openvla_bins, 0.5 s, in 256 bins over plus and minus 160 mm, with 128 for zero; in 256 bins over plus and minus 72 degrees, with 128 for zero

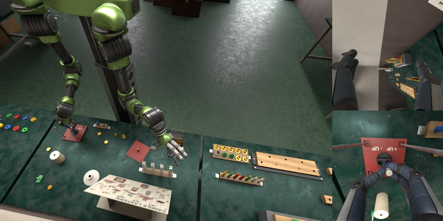R -677 121 1216, 0 57 82, 100 4 -3, 4, tips 0 -11 145, 12 10 147, -12 10 147. L 63 228 781, 59 74 -33, -11 48 87, 126, tips 0 75 145, 12 -74 147, -12 -74 147. Base. Camera 1176, 3 -58 -81

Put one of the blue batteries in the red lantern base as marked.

128 133 136 128 129 128 0 128 127 129 128 128 128 128 128 127 128 128 128 128 128 128 255 128 128 128 128 128 128 128 128 128 128 128 128
